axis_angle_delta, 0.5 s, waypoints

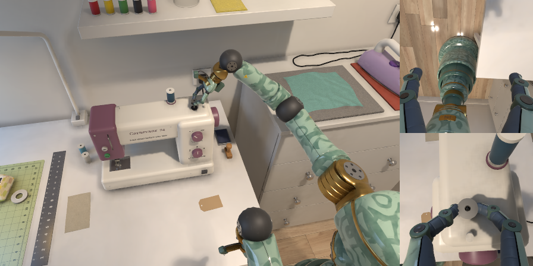R 388 -517 322, 62 -1 -79, -2 -100 0, 13, tips 0 -11 96, 0 13 97. L 354 -53 221, 0 0 -100, 0 -100 0, 83, tips 0 50 96, 0 -49 97. Camera 508 168 922, -13 -67 -73, -98 19 0

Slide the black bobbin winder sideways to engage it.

right position: 0.1 0.0 -0.8; gripper: 0.0; thumb: 0.0 2.8 -2.2; index: 0.0 -3.8 -3.7
left rotation: -0.03 0.98 -0.21 0.1
